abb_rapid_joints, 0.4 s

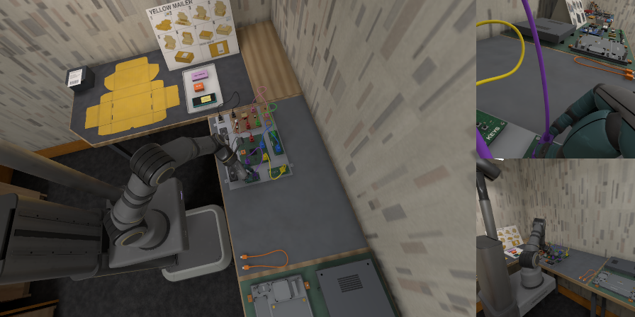R joints -24 43 16 106 106 -66 12, 490 129 41, 58 -3 -81, -1 -100 3, 2, tips 13 29 104, 13 50 105, 6 38 53. Torso joints 532. Base. Camera 464 -166 903, -3 41 -91, 97 -21 -12
MoveAbsJ [-23.6,42.6,16.2,106.1,105.8,-66.4,12.4], vmax, fine, tool0;
g_MoveTo 1.7;
Set_thumb [13.5,29.5,103.9];
Set_index [13.2,49.6,105.0];
Set_middle [5.7,37.9,53.1];
Set_torso [532.2];
Set_base [0.0,0.0,0.0];

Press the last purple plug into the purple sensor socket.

MoveAbsJ [-23.6,42.0,16.3,106.3,106.1,-66.6,12.1], vmax, fine, tool0;
g_MoveTo 0.0;
Set_thumb [13.5,28.5,103.9];
Set_index [13.2,48.6,105.0];
Set_middle [5.6,37.9,52.9];
Set_base [-0.1,0.1,0.0];
